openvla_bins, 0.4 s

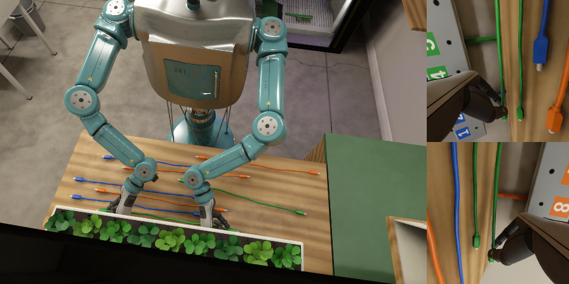R -365 245 892, -82 30 49, 6 89 -44, 0, tips 15 36 124, 16 55 126, 6 45 66. L 42 301 877, 73 51 46, 33 -85 42, 0, tips 15 -37 124, 16 -57 126, 7 -44 65. Base. Camera 975, 3 -44 -90

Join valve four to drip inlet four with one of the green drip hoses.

129 123 128 129 138 131 0 128 128 128 128 128 128 128 128 128 128 122 127 132 121 126 0 128 128 128 128 128 128 128 128 128 128 128 128
